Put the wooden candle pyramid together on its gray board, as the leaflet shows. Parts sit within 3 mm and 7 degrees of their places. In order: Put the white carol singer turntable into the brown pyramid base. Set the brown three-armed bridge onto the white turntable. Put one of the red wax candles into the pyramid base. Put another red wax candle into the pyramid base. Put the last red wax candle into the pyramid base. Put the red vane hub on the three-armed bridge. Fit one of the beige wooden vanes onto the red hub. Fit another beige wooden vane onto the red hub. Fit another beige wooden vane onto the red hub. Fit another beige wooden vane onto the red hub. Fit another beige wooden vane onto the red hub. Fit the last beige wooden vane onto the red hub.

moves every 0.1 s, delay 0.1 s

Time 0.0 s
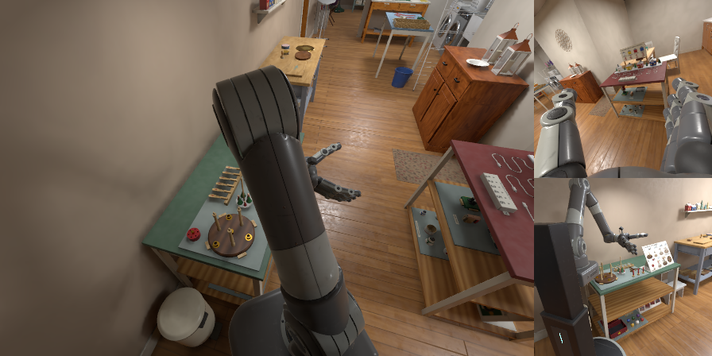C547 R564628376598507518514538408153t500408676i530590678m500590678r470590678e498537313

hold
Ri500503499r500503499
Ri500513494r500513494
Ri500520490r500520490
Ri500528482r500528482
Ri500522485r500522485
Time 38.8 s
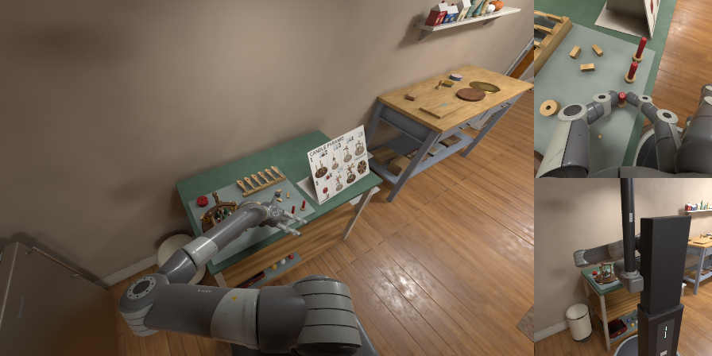C547 R519716393548573549574496433010t500480676i530623659m500514678r470623659e433639280

R483468497500505500500t500509497i500492506m500486495r500492506e495474490
R472466494500507499500i500492506r500492506e496480480
R465467492500507499500i500492505r500492505e497486474
R461469492500506499500i500492505r500492505e499493475
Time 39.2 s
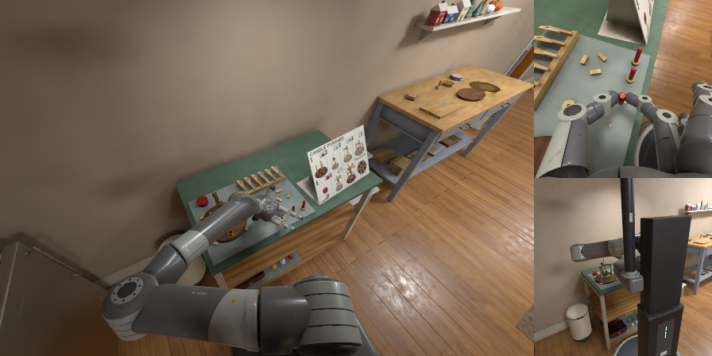C547 R511703391551573545570497428009t500481675i530613666m500513678r470613666e431629275

R458471491500506500500i500492505r500492505
R457472490500507500500i500492505r500492505
R457473489500507499500i500492505r500492504
R458474488499508499500
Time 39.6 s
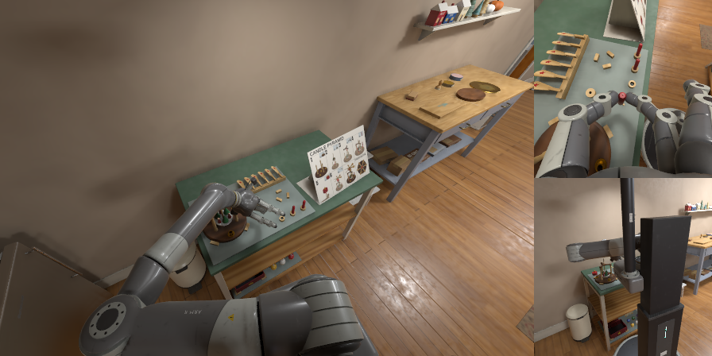C547 R493689387555573541563497422009t500481675i530604672m500513678r470604672e431625264

R457475487499510500500
R456477488500513500500i500498501r500496501
R455479490500514500500
R454482498499513500500e499499518
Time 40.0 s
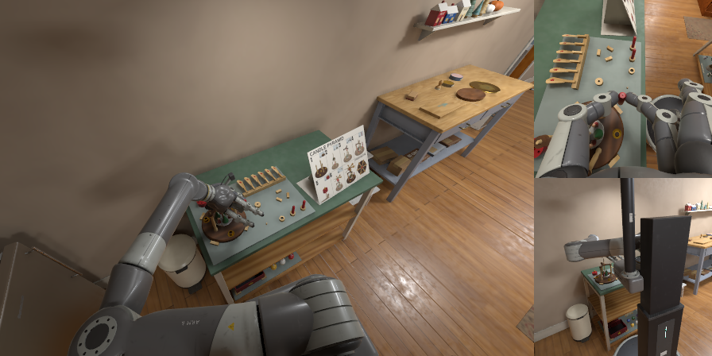C547 R474678381560573532550497414009t500481675i530598675m500513678r470597675e431622260

R452485506499510500500e498500527
R451490511499507500500
R451494513500505500500
R453501514500504500500
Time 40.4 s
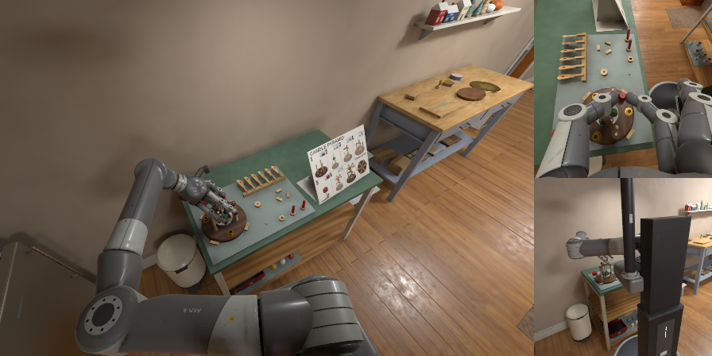C547 R451669382565573522535496407009t500481675i530597676m500513678r470594676e430619273

R456512513
R462523511499501501500
R469533509500501501500
R477542507500501501500
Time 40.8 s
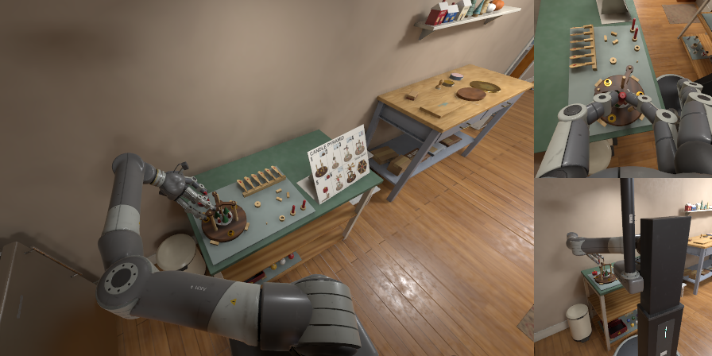C547 R433676387566573519531496405009t500481675i530597676m500513678r470594676e432623288

R483548505
R489550503
R494548501
R497539501500500501500
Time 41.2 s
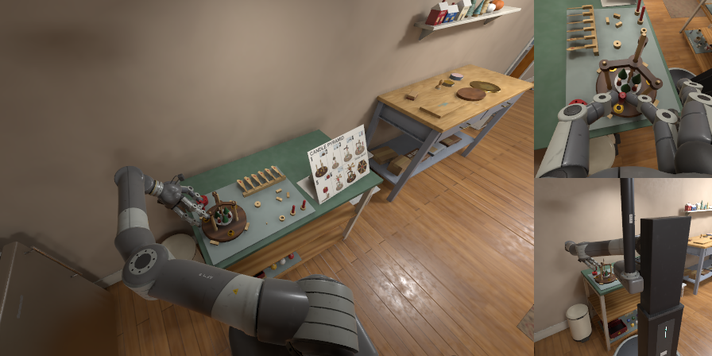C547 R426693389566572518530496405009t500481675i530597676m500513678r470594676e434631295

R499527501
R500515500
R500507499
hold
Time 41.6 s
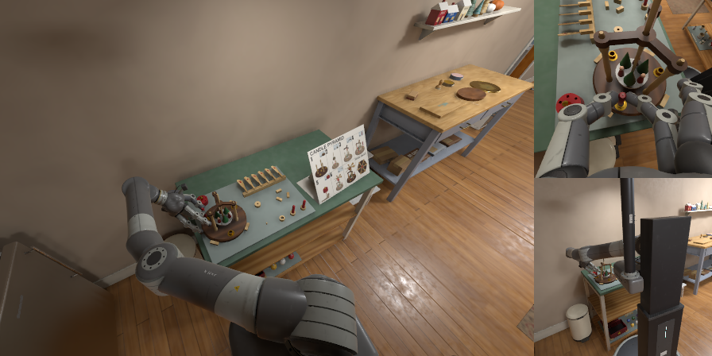C547 R425706390566573518530496405009t500481675i530597676m500513678r470594676e437637298

hold
hold
R500501500
R500502500499500500500
R500504500
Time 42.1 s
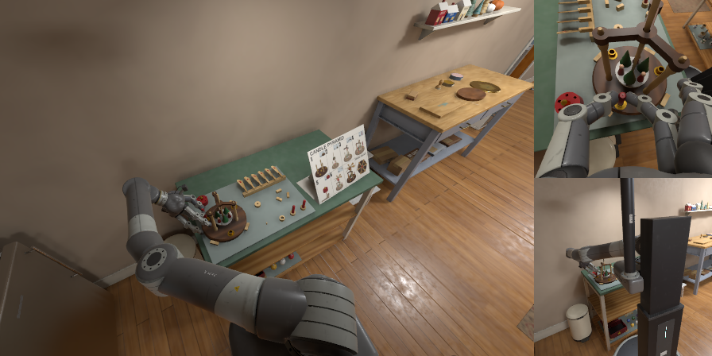C547 R425707389566573518530496405009t500481675i530597676m500513678r470594676e436637298

R500505500
R500506499
R500507500
R501509500
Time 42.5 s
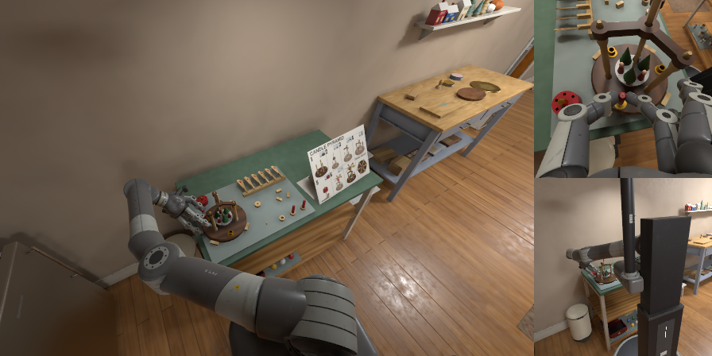C547 R425709389566573518530496405009t500481675i530597676m500513678r470594676e437638299

R501509500
R500506500
hold
hold
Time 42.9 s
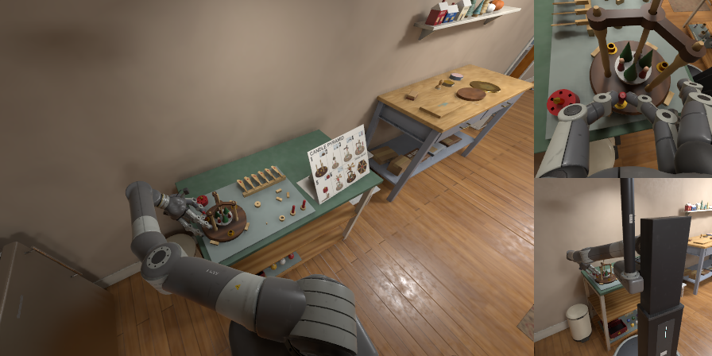C547 R425712389566573518530496405009t500481675i530597676m500513678r470594676e438640300

Rt500506498i500499500m500489496
R500502500t500502500i500499500m500496499
Rt500499500i500501500m500501500
R500501500t500498500i500501500m500502500
R501492500t500497500m500503500
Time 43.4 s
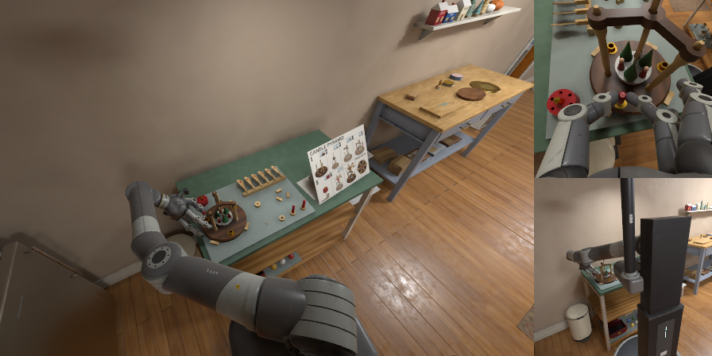C547 R425712389566573518530496405010t500481676i530597676m500514678r470594676e438640300

R501481500t500495500m500504500
R501473501t500489500i500513492m500512500r500514493
R502470504500499500500t500492500i500515491r500517491
R507464511t500495500i500516490r500521488
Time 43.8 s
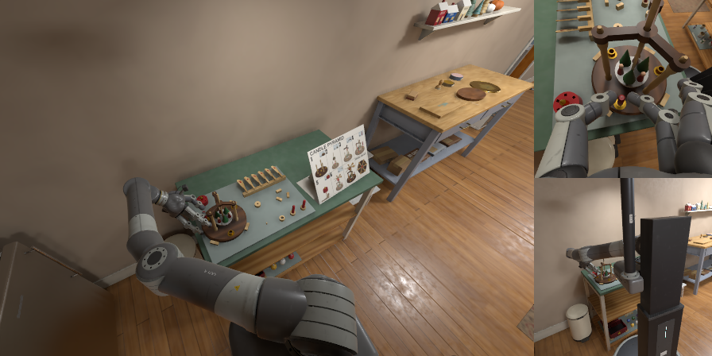C547 R425705390566573518531496405020t500476676i530599675m500519678r470596675e436636298

R512459517500498499500i500515489r500515490
R518460523500497499500i500512490r500512491e500483503
R522464526500496500500i500509492r500509493e500486504
R527468528500496500500i500505495r500506495
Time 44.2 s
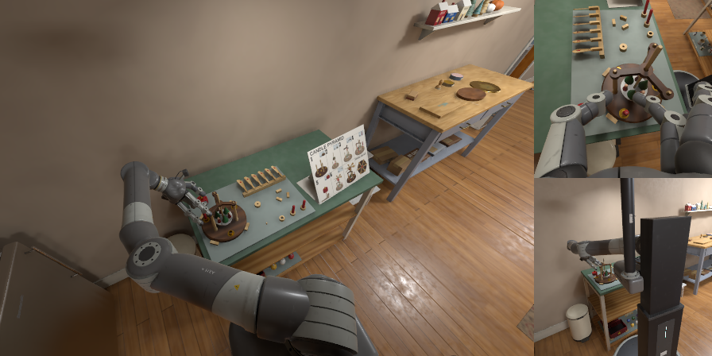C547 R430689397565573520534495406033t500471676i530619662m500527678r470618662e435628298

R531473527501496500500i500503498
R537479523501495500500r500501499
R542485516501495499500
R546494507501496499500
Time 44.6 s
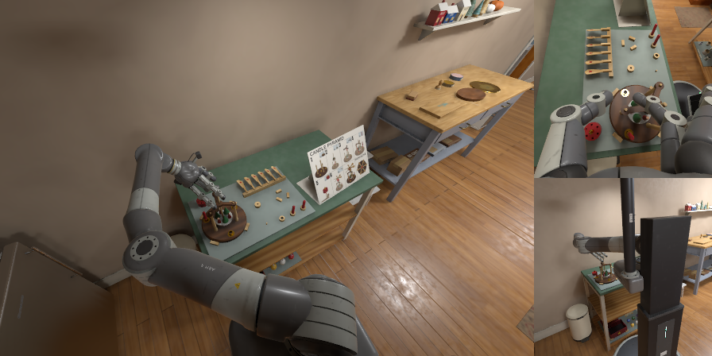C547 R447676409563574525541496409034t500471676i530625657m500527678r470624657e435622298

R548502499501496500500
R548509493500496500500
R547513490500497499500
R547516490501497499500e497513484
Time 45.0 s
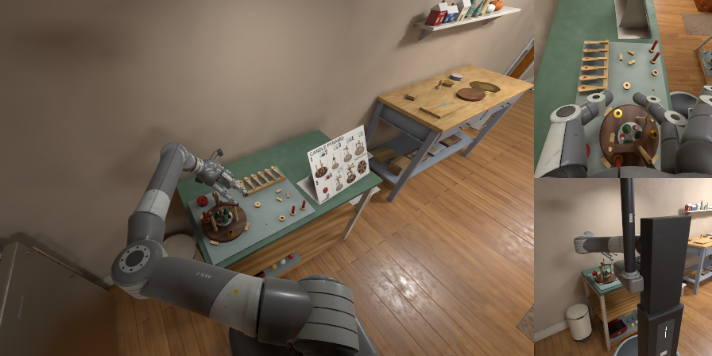C547 R468678409561574529546496412034t500471676i530625657m500527678r470625657e432622290

R547517491501497499500
R547518492500497500500
R546519493500497500500
R546519494500496500500
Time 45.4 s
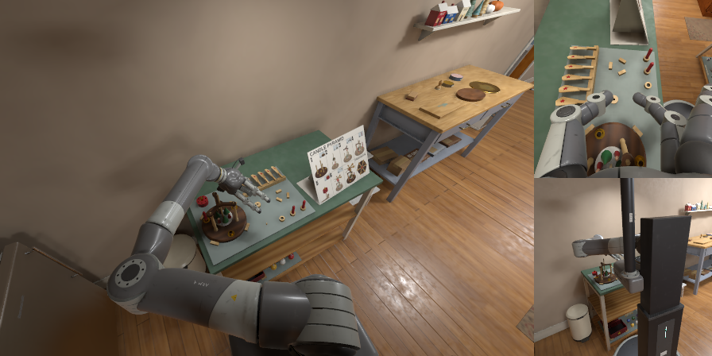C547 R489686405560573532551496414034t500471676i530625657m500527678r470625657e432626286

R546520494500496500500
R546520494501496500500
R546520495501496499500
R545521496500496500500
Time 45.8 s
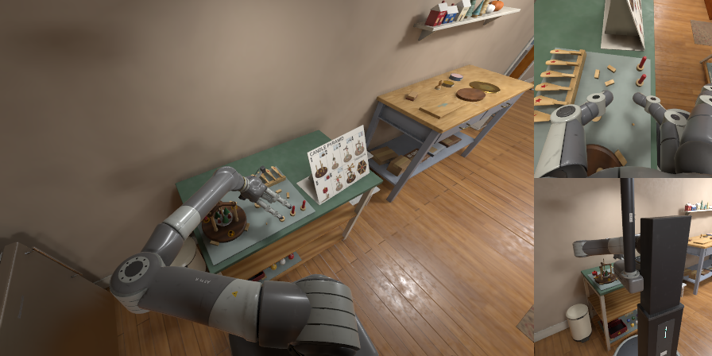C547 R507694403558573535555496417034t500471676i530624657m500527678r470625657e432626288

R545523497500496500500
R542523497500497500500e506502522
R536523497500497500500
R523521498
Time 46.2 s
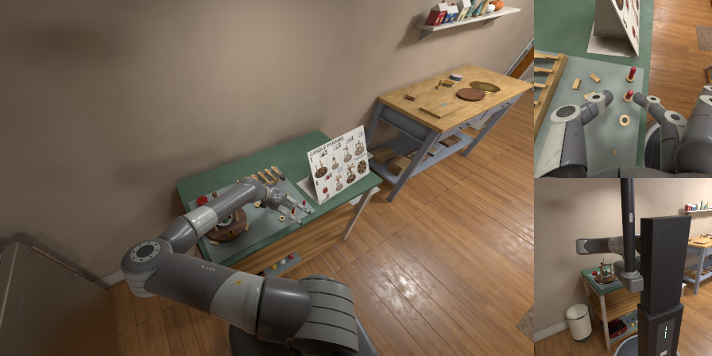C547 R526703402556573538560496420034t500471676i530624657m500527678r470625657e434626296

R510519499
R502512500
hold
hold
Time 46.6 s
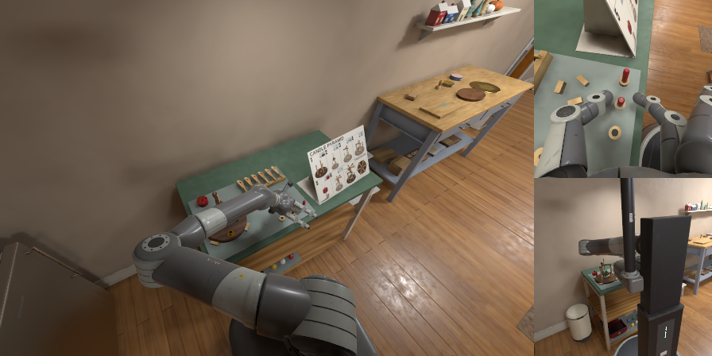C547 R533711401556573540561496421034t500471676i530624657m500527678r470625657e436629301

hold
R499507500t500505500m500494500
R499514499
R500515499500499500500
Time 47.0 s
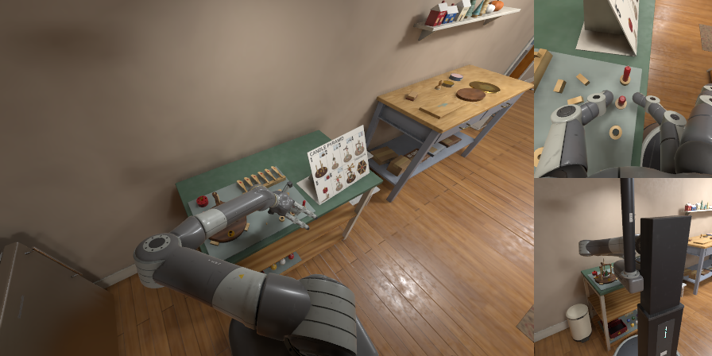C547 R533713401556573539561496421030t500472676i530624657m500525678r470625657e436629301

R500513500t500505500m500494500
R500508500t500505500m500494500
Rm500494500
Rt500505500m500494499
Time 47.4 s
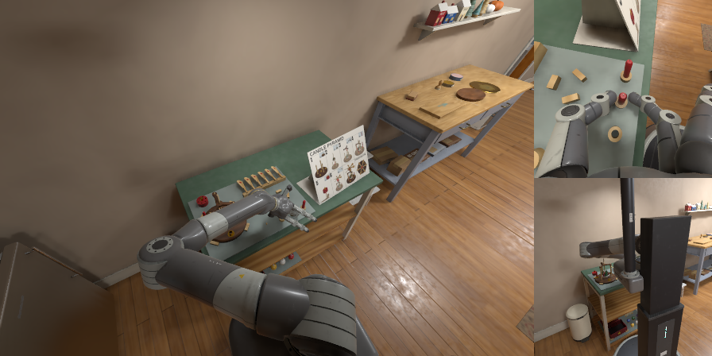C547 R533718401555573540562496422017t500478676i530624657m500518678r470625657e437633301

Rt500504500m500494500
Rt500504500m500495500
Rt500501499m500497498
Rt500505498i500497502m500491496r500495504
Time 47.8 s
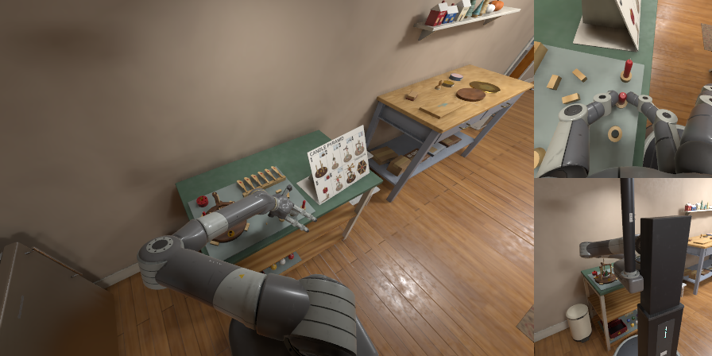C547 R533718401555573540562496422011t500481676i530624657m500515679r470625657e437633301

R499499500t500508496i500493506m500486493r500493506
R499491500t500509496i500492507r500493506
R497482498501499500500i500492506m500486494r500492506
R485481493500495500500t500509497i500492506r500492506
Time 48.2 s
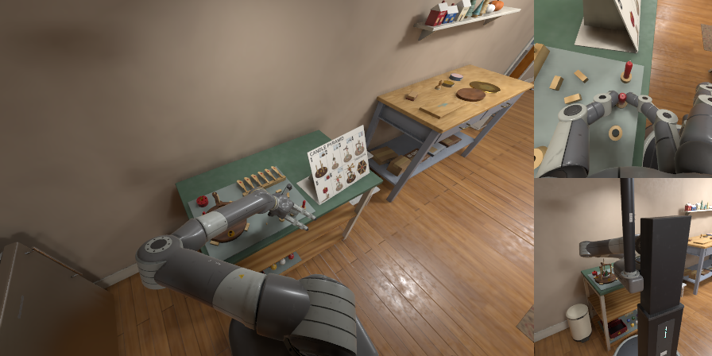C547 R532715401555573540562496422009t500482675i530618663m500513677r470618662e436631301

R472484488500491500500i500492506r500492506e490486470
R461486484500487500500i500492505r500492505e488487457
R456486482500485500500i500492505r500492505e490486453
R454487480500485500500i500496502r500492505
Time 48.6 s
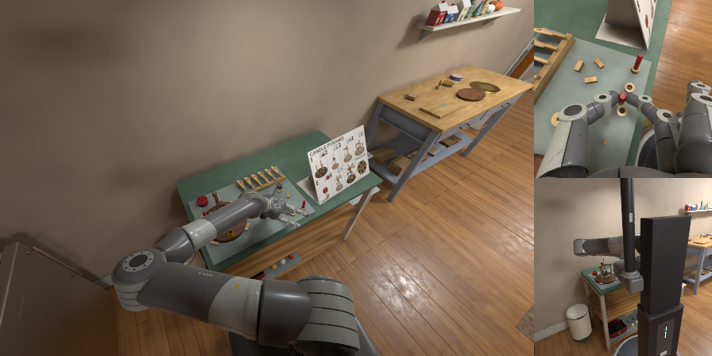C547 R518708395548573549574497433009t500482675i530608670m500513677r470608669e432625288

R454488480500485500500i500495503r500492505
R453490479500484500500i500495503r500493504
R454492478500484500500
R454496478500484500500e505502450
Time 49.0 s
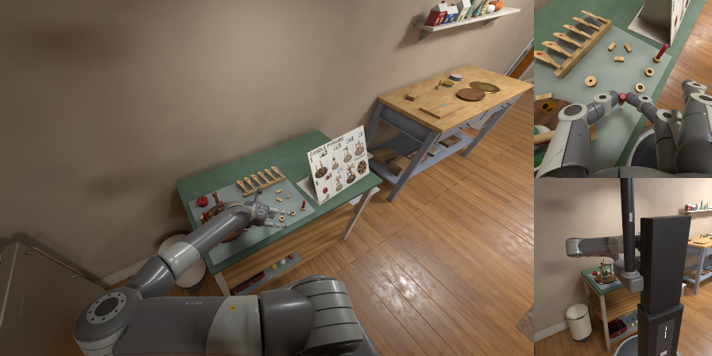C547 R497703386535573559588497453009t500482675i530602674m500513677r470600675e430619266

R453500478500483500500
R453501478500483500500
R453502479499483500500
R455504481499484500500
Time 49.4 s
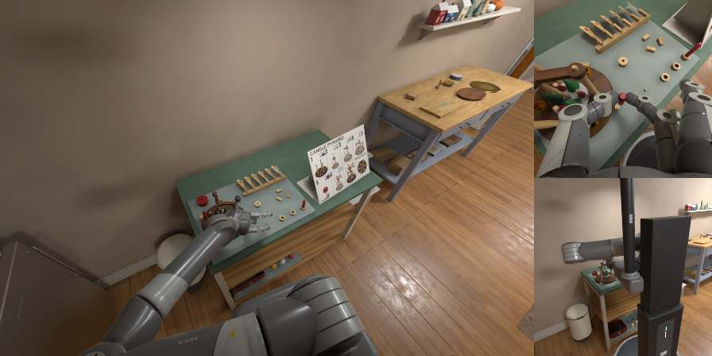C547 R473702376517573566598496480009t500482675i530601674m500513677r470599675e435620240

R459506483500485501500
R472509488500489501500
R486511494500494500500
R495509498
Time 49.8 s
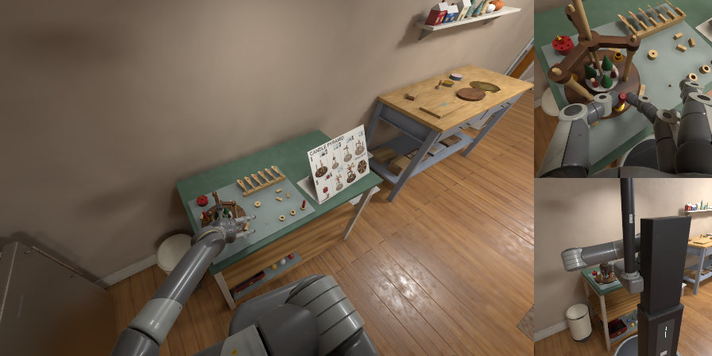C547 R460705370506573568600496496009t500482675i530600674m500513677r470599675e438623231

R499505500
R500502500
R500501500
hold
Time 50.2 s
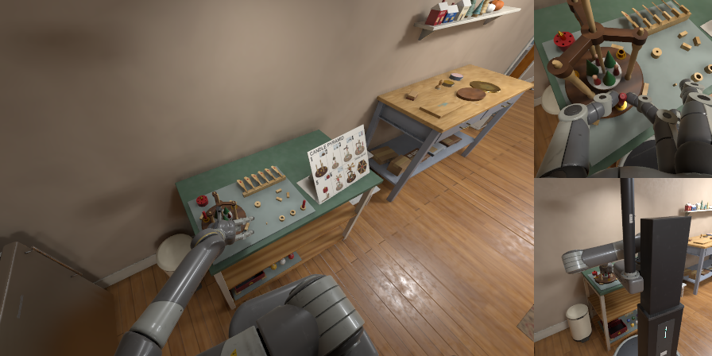C547 R459707370505573568600496497009t500482675i530600674m500513677r470599675e439626230

hold
R501500500500500501500
R501501500499500501500e501506499
R501503500e501507499
R500505500e501506500
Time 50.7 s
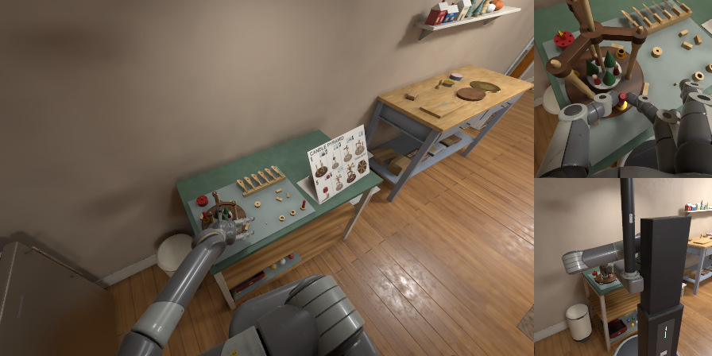C547 R459708370504573568600497497009t500482675i530600674m500513677r470599675e439629230

R500507500e500504500
R500507500
R501508500
R501509500
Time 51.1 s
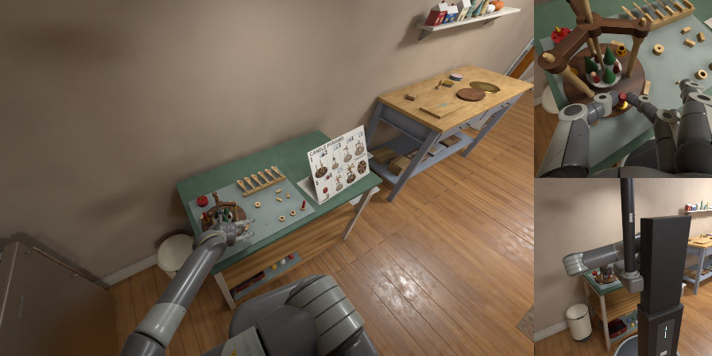C547 R459711370504574568600497497009t500482675i530600674m500513677r470599675e439630230

R500506500
hold
hold
hold
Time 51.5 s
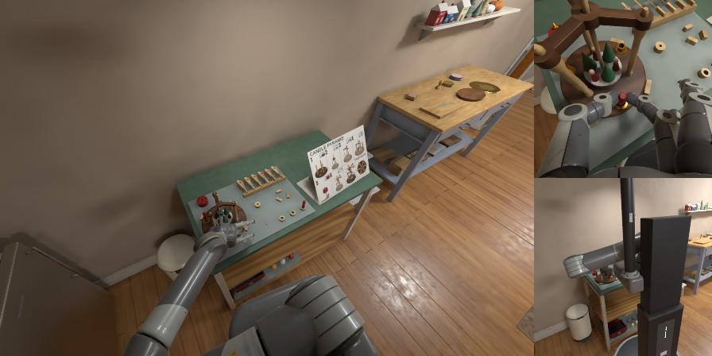C547 R459713370504573568600497497009t500482675i530600674m500513677r470599675e439632231

R500501500t500504499m500493498r500499500
Rt500499500m500499500r500501500
R500502500t500498500m500501500r500501500
R500500500t500497500m500503500
R500491501t500497500m500504500r500499500
R502482501t500492500i500507496m500510500r500506496
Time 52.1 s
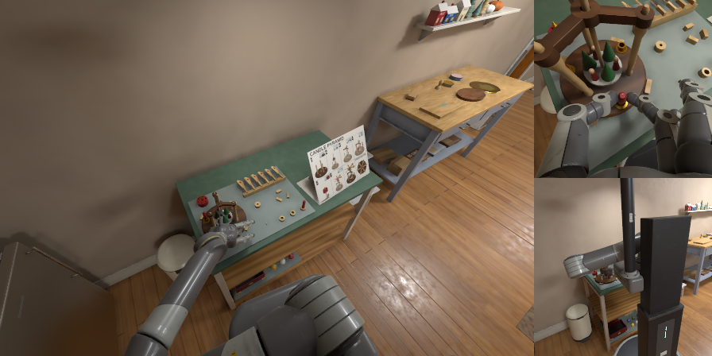C547 R459713370504574568600497497013t500479676i530600674m500515678r470599675e439633230

R509481505t500492500i500514491m500511500r500516490
R518485511499500500500i500518488r500520487
R529489518i500516488
R539490524498500500500i500511491r500511491
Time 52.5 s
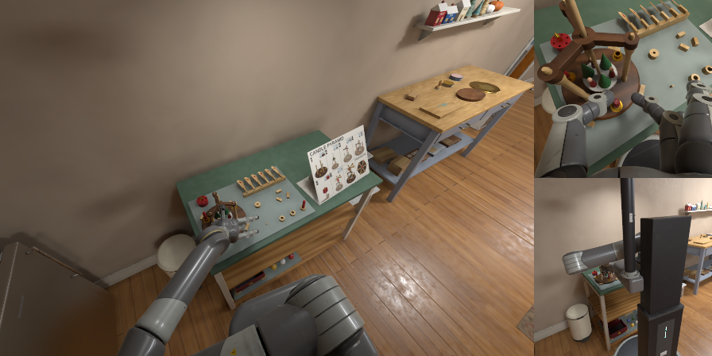C547 R463706372504574567600497497030t500472676i530612667m500525678r470612667e438629233

R544492527r500507494
R545493527498500500500i500505496r500505495
R546496526497499500500r500503497e492514555
R546499525497500500500i500505496e497514559
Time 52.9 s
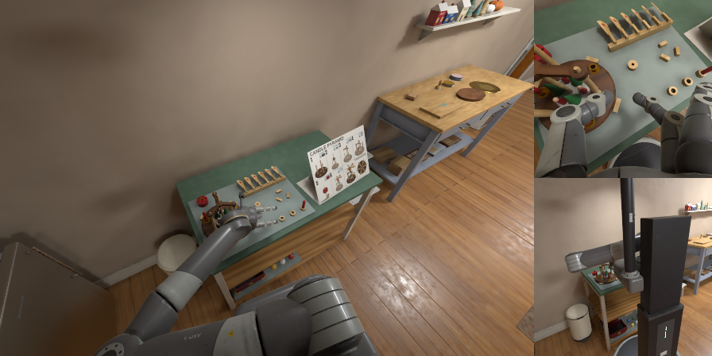C547 R482702383505576565600497497033t500471676i530620661m500527678r470623659e433634252

R547504522497500500500e501515558
R548508519498500500500e505512558
R549508517498500500500i500501499e506496562
R549505516498500500500i500502498e510493563
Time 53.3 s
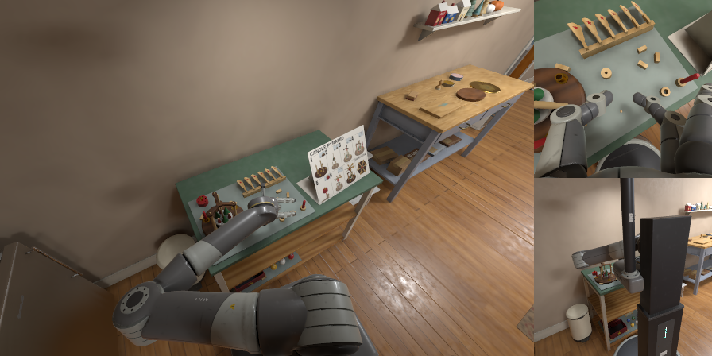C547 R503704393504579562600496497033t500471676i530623659m500527678r470624657e433640278

R550503517
R550502517499500500500
R549502517498500500500
R549503517i500503497e529507552
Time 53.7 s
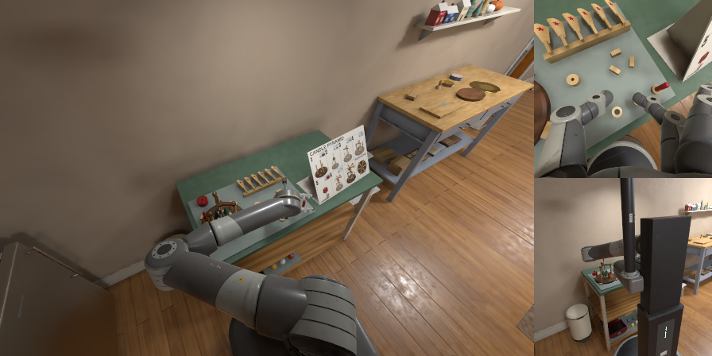C547 R525706401504580560600496498033t500471676i530623659m500527678r470624657e440640306

R546503516499500500500e530510545
R540505514e528509537
R526508509e519508522
R513511504e510509509
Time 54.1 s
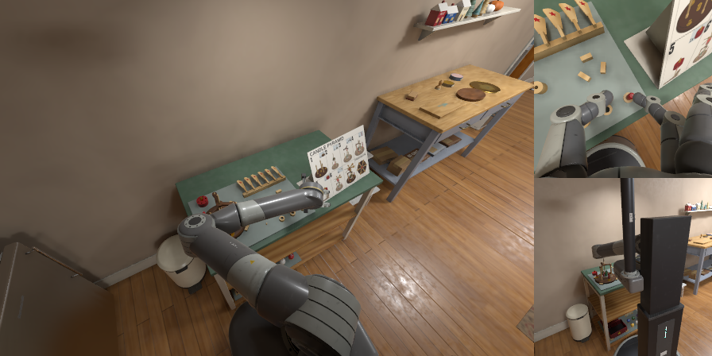C547 R545708408504582558600497498033t500471676i530622659m500527678r470624657e453643327

R504508501500501499500e503506501
Re500503498
hold
R500499499500500500500
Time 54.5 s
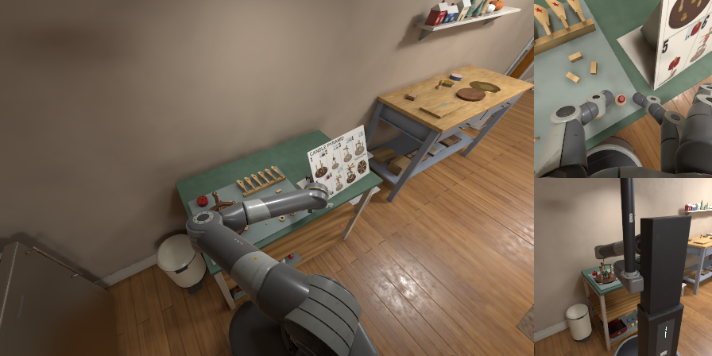C547 R548711409505582558600496498033t500471676i530622659m500527678r470624657e455646329

hold
R500501500t500504500i500502498m500496500
R500507500m500495500
R500513500t500504500
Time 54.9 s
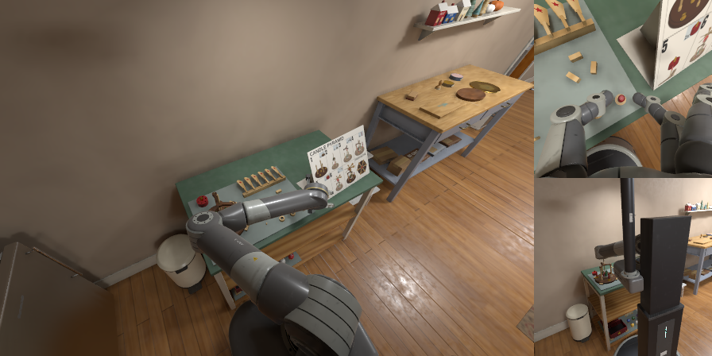C547 R548711409504582557600496498033t500471676i530622659m500527678r470624657e455646329

R500515500t500504500i500503497m500495500
R500513499t500504500m500495500
R500508499t500504500m500495500
Rt500504500m500495500
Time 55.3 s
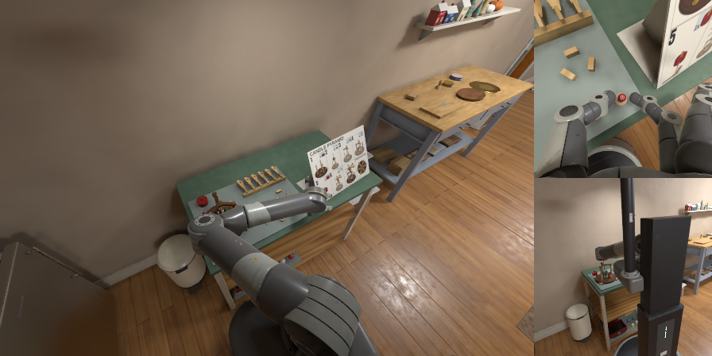C547 R548717409504582557600496498022t500476676i530621660m500521678r470624657e456648328

Rt500504500m500495500
Rt500504500m500495500
Rt500504500m500495500
Rt500500501m500499499
